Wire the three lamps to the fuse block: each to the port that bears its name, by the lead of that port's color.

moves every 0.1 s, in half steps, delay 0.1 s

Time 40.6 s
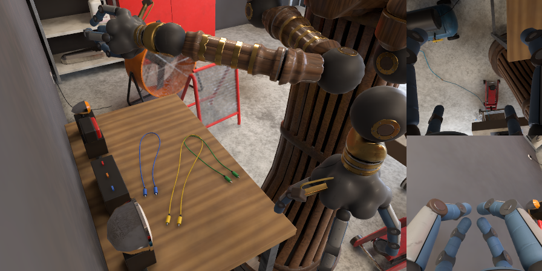C540 R421584472416510554501598482021t500479678i521499678m500520679r479499678e581589416 L565639341501600500411500545195t500610679i610500679m500390679r390500679e667572325

hold
hold
hold
R504476526514494508500
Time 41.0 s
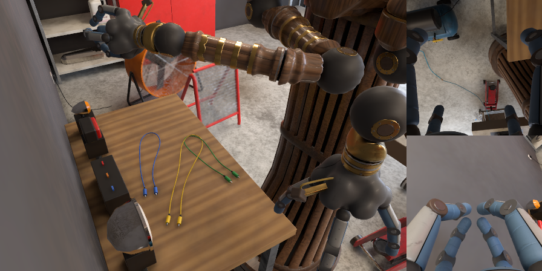C540 R420585472416510554501598482021t500479678i521499678m500520679r479499678e581589416 L565639341501600500411500545195t500610679i610500679m500390679r390500679e667572325

R507456547525488515500
R503456549530484515500
R497468539531482510500
R488484528532480502500
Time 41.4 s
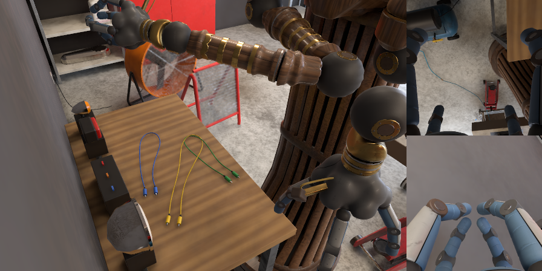C540 R421576480411494546493600500021t500479678i521500678m500520679r479499678e581592417 L565639341500600500411500545195t500610679i610500679m500390679r390500679e667572325

R480498517530476499500
R471514506526474494500e461456493
R465532500523474489500e454448492
R461548497519476482500e441436495
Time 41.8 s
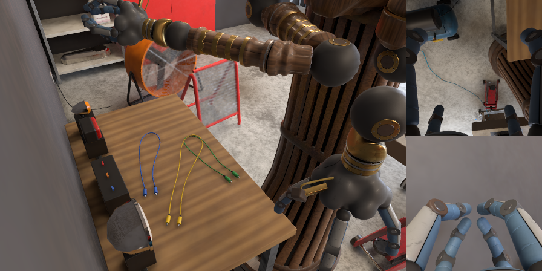C540 R415577481405489528494598520021t500479678i521500678m500520679r479500678e576583415 L565639341501600500411500545195t500610679i610500679m500390679r390500679e667571325

R461560493517476478500e436430498
R462566490513474474500e431424501
R466578490511476471500e428426508
R475582494508476470500e427422510
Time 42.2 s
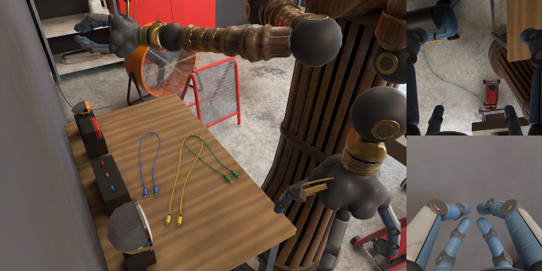C540 R406592478400503510506595532021t500479678i521500678m500520679r479500678e562570414 L565639341500600500411500545195t500610679i610500679m500390679r390500679e668572325

R487584498504478467500e429426517
R498586501501480467500
R504586502500480465500
R505586501499482463500e438470513
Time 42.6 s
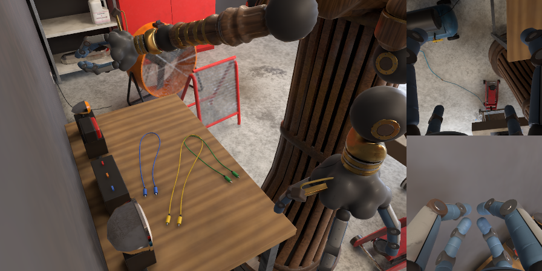C540 R404611475403525495522590537021t500479678i521500678m500520679r479500678e547556417 L565639341500600500411500545195t500610679i610500679m500390679r390500679e668572325

R506586499498484464500e444500507
R507584496495484464500e442502508
R507580496495486464500e440502512
R507576496494488462500e442502511
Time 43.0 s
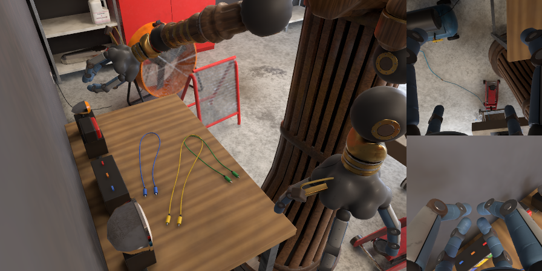C540 R406631474415549483540583539021t500479678i521500678m500520679r479500678e534554419 L565639341500600500411500545195t500610679i610500679m500390679r390500679e668572325

R507572496494490462500e440492517
R509568495492492463500e439488522
R511560496497488467500e445490521
R508536498526464489500
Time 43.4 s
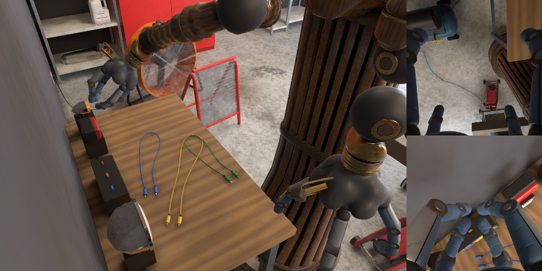C540 R408648472432569475558572539021t500479678i521500678m500520679r479500678e521554422 L565639341500600500411500545195t500610679i610500679m500390679r390500679e668572325

R504512502555436514500
R501500502566422526500
R501496502567420530500
R499498503567420530500e522628482
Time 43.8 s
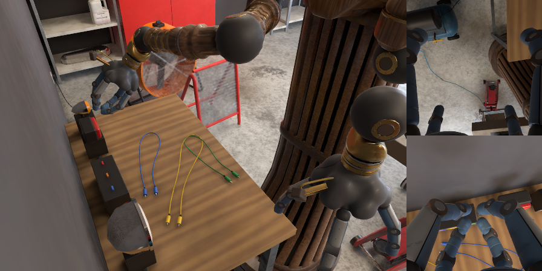C540 R409651471438574473522549584021t500479678i521500678m500520679r479500678e521569418 L565639341500600500411500545195t500610679i610500679m500390679r390500679e668572325

R499500505567422530500
R499500505566422529500
R499500503566420529500
R499500503567420530500e510630522
